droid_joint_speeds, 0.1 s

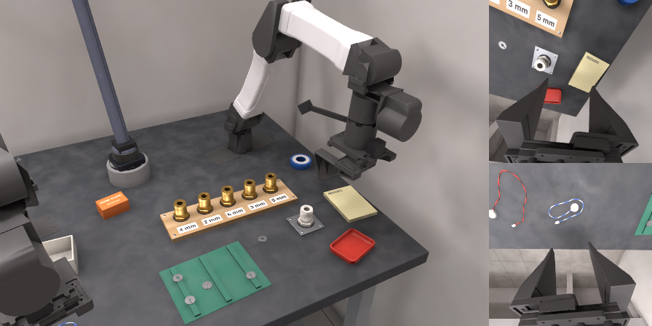R joints 1 23 77 79 90 -1, 394 -295 119, 1 1 -100, -3 100 1, 61. L joints 1 27 73 82 90 0, 397 294 113, -5 0 -100, 1 100 0, 75. Camera 860 -290 607, -67 50 -55, 61 80 -1

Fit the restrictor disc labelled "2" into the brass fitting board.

[0.11, 0.00, 0.00, -0.03, 0.00, -0.02, 0.36, 0.00, 0.00, 0.00, 0.00, 0.00, 0.00, 0.00]
